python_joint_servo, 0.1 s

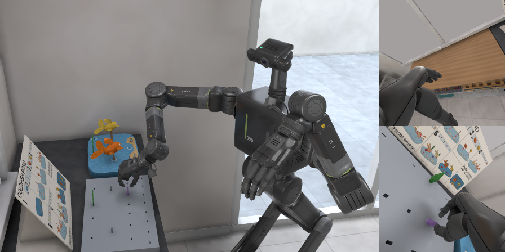R joints 89 53 -110 112 37 -88 95, 475 -320 73, -4 -26 -96, 87 -48 9, 9, tips 15 30 124, 16 64 125, 6 44 74, -10 41 66, -22 39 59. L joints 99 55 -38 89 71 -116 23, 455 380 482, 0 0 -100, -100 0 0, 96, tips 15 12 123, 21 -106 124, 4 -106 125, -13 -107 122, -28 -104 102. Torso joints 301. Base. Camera 1133 974 1089, -53 -71 -46, -81 59 3
right.servo_j([1.545, 0.917, -1.913, 1.958, 0.649, -1.531, 1.661])
right.gripper.move(0.009)
right.move_thumb(0.015, 0.030, 0.124)
right.move_index(0.016, 0.064, 0.125)
right.move_middle(0.006, 0.044, 0.074)
right.move_ring(-0.010, 0.041, 0.066)
right.move_little(-0.022, 0.039, 0.059)
left.servo_j([1.728, 0.956, -0.660, 1.561, 1.244, -2.018, 0.396])
left.gripper.move(0.096)
left.move_thumb(0.015, 0.012, 0.123)
left.move_index(0.021, -0.106, 0.124)
left.move_middle(0.004, -0.106, 0.125)
left.move_ring(-0.013, -0.107, 0.122)
left.move_little(-0.028, -0.104, 0.102)
torso.move(0.301)
base.move(0.000, 0.000, 0.000)

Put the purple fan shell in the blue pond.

right.servo_j([1.521, 0.899, -1.936, 1.937, 0.620, -1.523, 1.694])
right.gripper.move(0.002)
right.move_thumb(0.015, 0.035, 0.124)
right.move_index(0.016, 0.059, 0.125)
right.move_ring(-0.010, 0.040, 0.066)
right.move_little(-0.021, 0.039, 0.059)
left.servo_j([1.726, 0.957, -0.660, 1.563, 1.245, -2.016, 0.397])
